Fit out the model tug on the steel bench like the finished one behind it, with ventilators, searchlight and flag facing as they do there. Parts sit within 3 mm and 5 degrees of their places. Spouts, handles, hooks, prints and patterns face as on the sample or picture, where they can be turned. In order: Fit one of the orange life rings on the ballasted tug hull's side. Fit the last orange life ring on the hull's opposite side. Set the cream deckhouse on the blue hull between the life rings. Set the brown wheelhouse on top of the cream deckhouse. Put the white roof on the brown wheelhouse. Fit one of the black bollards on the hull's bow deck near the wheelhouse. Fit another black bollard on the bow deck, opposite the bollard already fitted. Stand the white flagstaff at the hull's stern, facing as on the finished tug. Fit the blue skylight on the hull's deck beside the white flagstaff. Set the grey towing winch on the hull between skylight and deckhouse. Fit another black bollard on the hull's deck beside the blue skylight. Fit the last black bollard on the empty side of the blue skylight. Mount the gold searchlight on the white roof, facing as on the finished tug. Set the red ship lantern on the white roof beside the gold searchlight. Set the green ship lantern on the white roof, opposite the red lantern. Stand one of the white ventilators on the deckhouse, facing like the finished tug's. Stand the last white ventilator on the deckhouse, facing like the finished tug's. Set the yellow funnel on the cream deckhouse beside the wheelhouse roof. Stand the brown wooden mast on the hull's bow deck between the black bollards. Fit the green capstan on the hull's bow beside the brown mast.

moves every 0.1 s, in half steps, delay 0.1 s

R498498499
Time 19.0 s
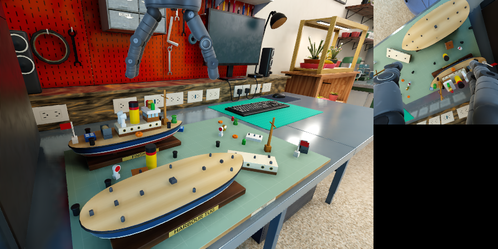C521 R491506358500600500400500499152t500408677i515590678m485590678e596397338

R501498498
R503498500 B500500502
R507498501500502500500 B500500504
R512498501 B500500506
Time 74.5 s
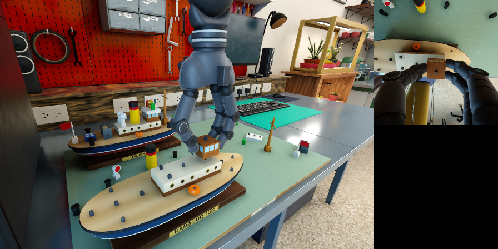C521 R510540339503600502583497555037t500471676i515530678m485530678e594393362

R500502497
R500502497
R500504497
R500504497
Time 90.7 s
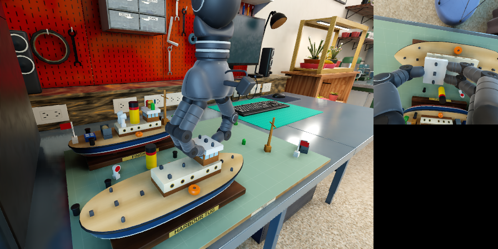C521 R510544338500600500422500438040t500466658i515530659m485528659e603416371

R500498497t500498500i500501500m500501500e501496498
R501496496t500497500i500502500m500502500
R501492496t500497502i500504502m500504500
R500482497t500495507i500507508m500509507
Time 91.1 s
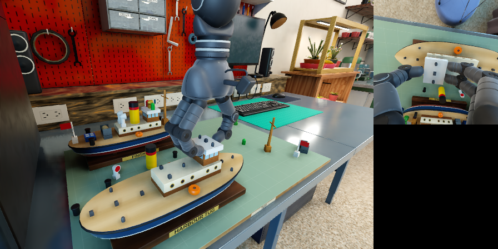C521 R510544338500600500422500437044t500463659i515532659m485529659e603415371

R500468497i500507508m500509508
R498456496t500498504i500504505m500506506
R498456496
R500464497t500500501
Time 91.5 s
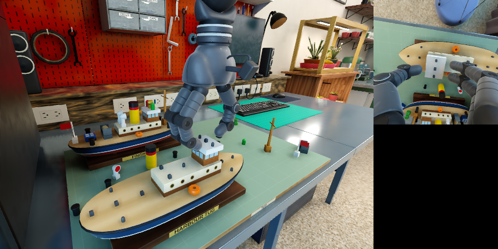C521 R510537338500600500422500437058t500459665i515539667m485539667e605412370

R500476497t500501500
R500484497
hold
hold
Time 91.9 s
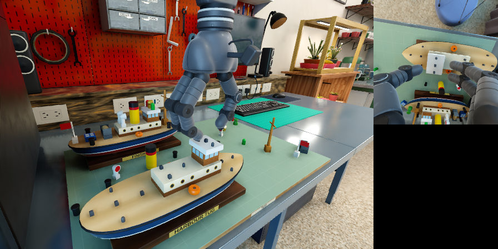C521 R510533338500600500422500437057t500460666i515539667m485539667e606409368

R498498496
hold
Rt500499500
Rt500493505i500506504m500507504
Rt500476512i500523511m500523511
Rt500463513i500540512m500540512
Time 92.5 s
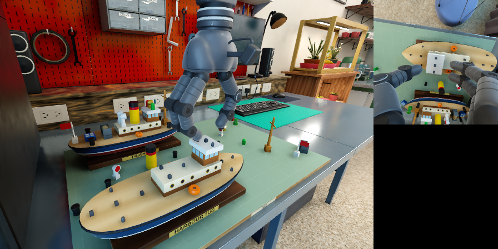C521 R510533338500600500422500437060t500458666i515541668m485540668e606409368

Rt500461507i500538507m500538507
Rt500475501
Ri500513499m500512499
Rt500492498i500507499m500507499
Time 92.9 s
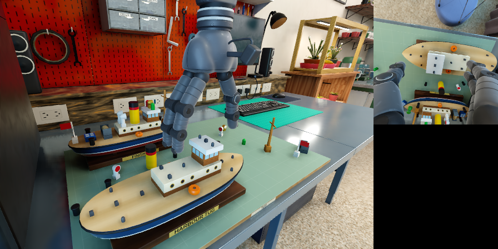C521 R510533338500600500422500437148t500413678i515585679m485584679e606409368

Rt500494498m500505499
Rt500496499
R498496499t500504500i500496500m500496500
R498492499t500513500i500488500m500488500
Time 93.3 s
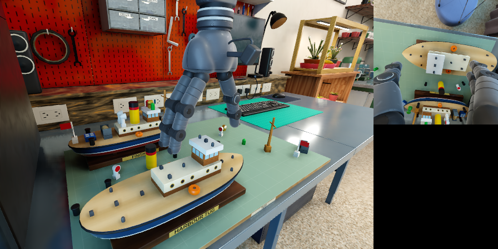C521 R510533338500600500422500437152t500407677i515590678m485590678e606409368

R497488500m500488500e504490495
R495488506t500510499i500490499m500489499e505492497
R492490514t500507499i500490499m500489499
R487492523t500506500i500489500m500489500
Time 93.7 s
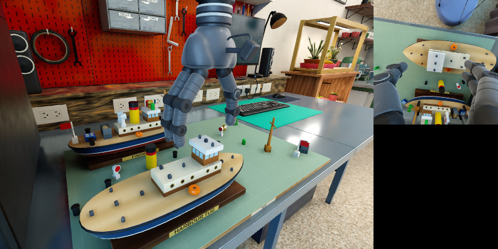C521 R509531339500600500422500437131t500422677i515576678m485575678e606407368

R484494530500502500500t500506500i500489500m500488500
R482500539500504500500t500507500i500488500m500487500
R479504547499504502500t500507500i500489500m500488500
R475508551497504500500t500508500i500488500m500488500e495514506
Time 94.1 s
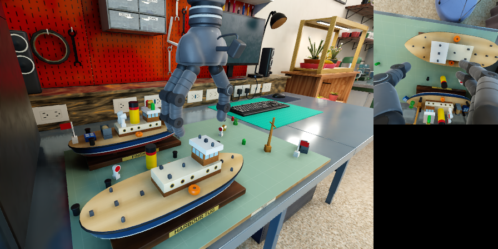C521 R506531347500600499421499439108t500430677i515562678m485560678e606408368

R474510553497506500500t500508500i500488500m500488500e492514507
R472514555499506502500t500509500i500488500m500488500e491518508
R473520557499506502500t500509500i500488500m500488500e491526511
R474524559498506503500t500510500i500488500m500488500e487528510
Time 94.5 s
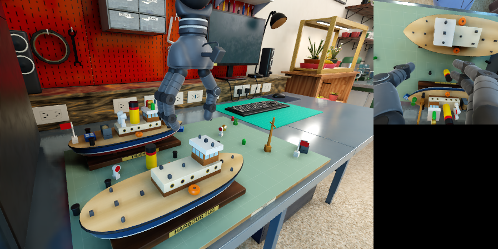C521 R501534359499600497419497442084t500440677i515548678m485546678e604411369

R474528556498508503500t500510500i500488500m500488500
R476530550t500511500i500488500m500488500
R477534546500506503500t500512500i500488500m500488500
R481536541499506502500t500512500i500488500m500488500
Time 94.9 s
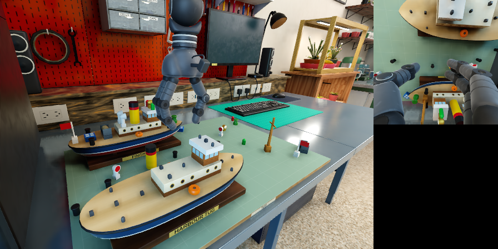C521 R496540371498600494417495445058t500452677i515534678m485532678e600416371

R484536536t500512500i500489500m500495500
R486538527500504503500t500512500i500494500m500495500e484528508
R488536521t500513500i500496500
R490534515t500505500m500499500
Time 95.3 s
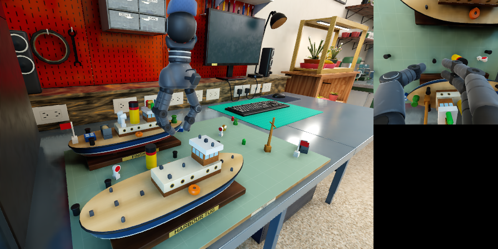C521 R492549378496600493415493448033t500467677i515523678m485523678e596422373

R494532511500500500500t500504499i500495499m500495499
R495526506t500504500i500499500m500499500
R496522502t500505499i500497499m500497499
R498518499t500510497i500494498m500494498
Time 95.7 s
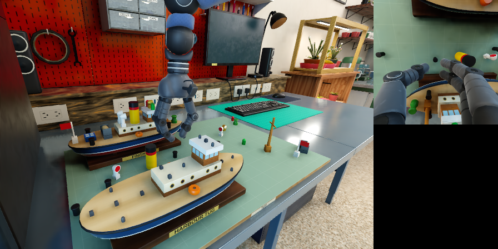C521 R491555381496600493414493449023t500474677i515520678m485520678e594426374

R500514497t500501500i500501500m500500501
R500508497t500500501i500503501m500503501
R500506497
hold
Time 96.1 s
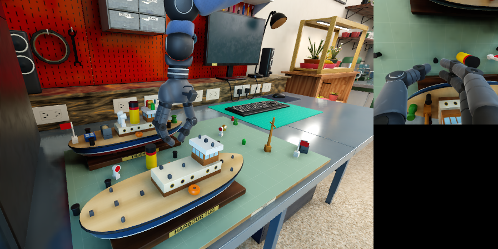C521 R491559381496600493415493449020t500477676i515520678m485520678e594429375

hold
Ri500501500
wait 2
R498508496
R498520496500502500500
R498534496e491524505
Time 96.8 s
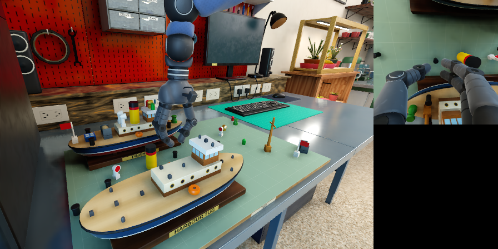C521 R491560381496600493415493449022t500477677i515522678m485522678e594430375

R497540498e491524505
R497532498
R500518497
hold
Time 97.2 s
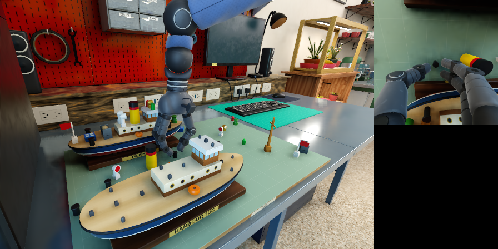C521 R491568381496600493414493449022t500477677i515522678m485522678e591434376

R500498497
hold
hold
Rt500504500i500496500m500496500
Rt500505500i500495500m500495500
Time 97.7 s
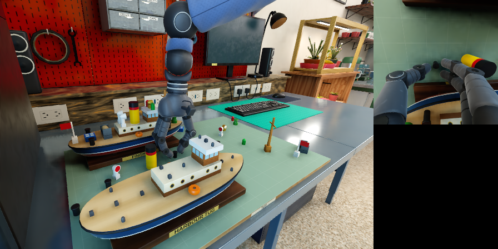C521 R491568381496600493414493449022t500477677i515522678m485522678e591434376

Rt500505500i500495500m500495500
Rt500505500i500495500m500495500
Rt500505500i500495500m500495500
Rt500505500i500495500m500495500
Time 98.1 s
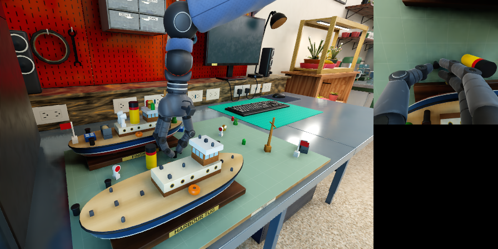C521 R491568381496600493414493449011t500483677i515516678m485517678e591434376

Rt500499500i500500499m500495500
Ri500500499m500495500
Rt500499499m500495500
Rt500505498i500496499m500499499
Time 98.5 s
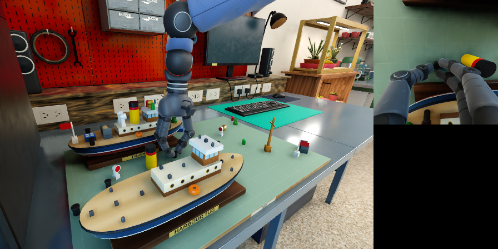C521 R491568381496600493414493449007t500483677i515516678m485511678e591434376

R500498497t500508498i500494499m500498499
Rt500509497i500493498m500498498
Rt500507498
Ri500492497
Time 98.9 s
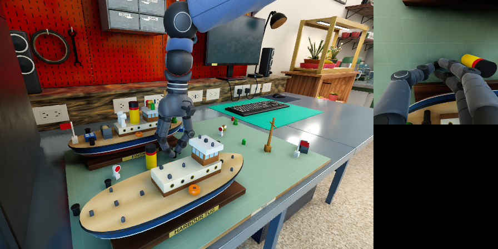C521 R491568381496600493414493449003t500486676i515516679m485508677e592434376

hold
hold
R500490497
R502482494
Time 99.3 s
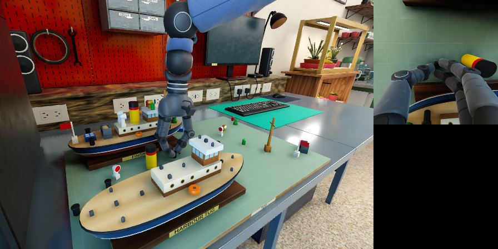C521 R491568381496600493414493449002t500487676i515516679m485507676e592434376

R510470487502502501500
R518462476500508500500
R532454462500520500500
R544452451500534500500e561482494
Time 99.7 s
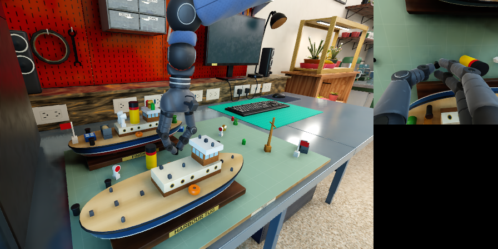C521 R493563379496600493413493451002t500487676i515516679m485507676e595432376

R554450444500548500500e572486493
R557450438500556500500e573490491
R555454439499556502500e570492489
R553458442497550500500
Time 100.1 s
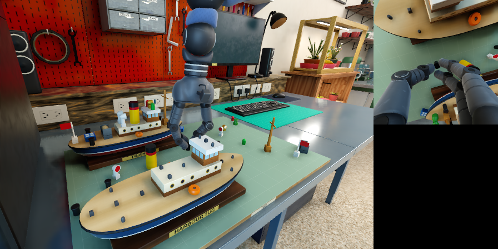C521 R503554368493600496402493480002t500487676i515516679m485507676e610428374

R544466451498536499500
R535474459498522499500
R525484469498512499500
R518492476
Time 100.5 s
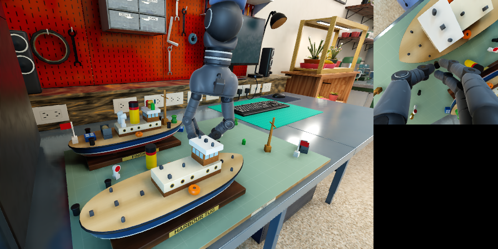C521 R513547358492600497401492508002t500487676i515516679m485507676e621426372

R511500483
R506504489
R502504494
hold
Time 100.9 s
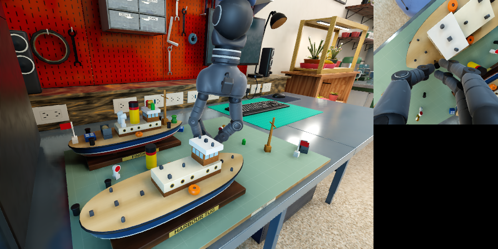C521 R516547355492600497401492510002t500487676i515516679m485507676e624427371

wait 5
R500498497t500505498i500491497
R500500497
R500502497
R500502497
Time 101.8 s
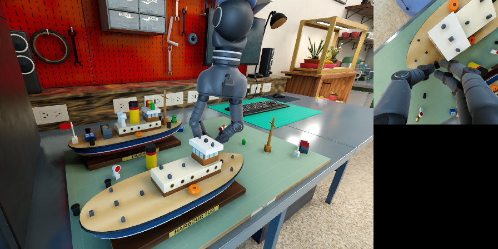C521 R516547354492600497401492510002t500487676i515516679m485507676e624427371

R500502497
R500504497
R500506497
R500506497e500502500
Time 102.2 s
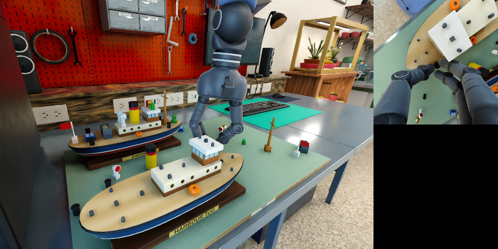C521 R516549355492600497401492510002t500487676i515516679m485507676e624428372

R500506497
R500508497
R500512497
R500512497
